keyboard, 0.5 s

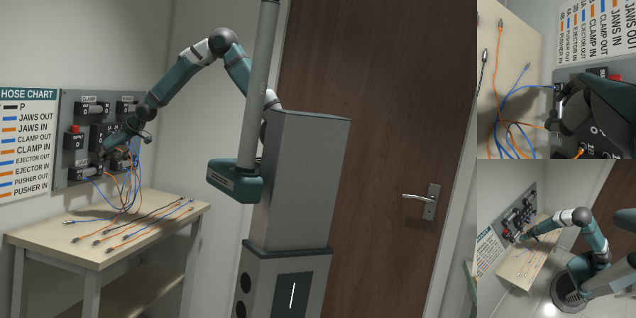R -400 384 1711, -3 87 48, -91 17 -37, 11, tips 17 28 107, 17 66 108, 6 43 74. Base. Camera 602, 3 18 98, 99 -15 0

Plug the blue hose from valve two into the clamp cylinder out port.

> d2 f33 s27 k12 e16 j7
